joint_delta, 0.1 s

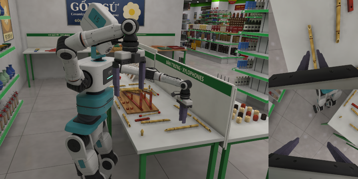R joints -17 138 27 69 -46 106 -145, 420 -430 448, 0 0 -100, 50 87 0, 128. L joints 81 10 -81 39 79 -88 64, 626 145 66, -1 0 -100, -57 82 0, 31. Torso joints 382. Base. Camera 688 -1266 739, -27 91 -31, 96 29 2

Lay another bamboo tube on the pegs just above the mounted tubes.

L485499501495493518496500 B500500500
